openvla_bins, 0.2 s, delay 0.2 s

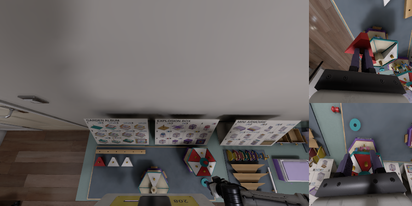R 337 465 656, 0 36 93, -97 23 -9, 48. L -115 530 595, 0 37 93, 57 -76 30, 10. Base. Head 0 69. Camera 994, 0 -36 -93

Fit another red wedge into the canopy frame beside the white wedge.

128 128 128 128 128 128 129 166 110 129 127 105 73 1 128 128 128 128 128
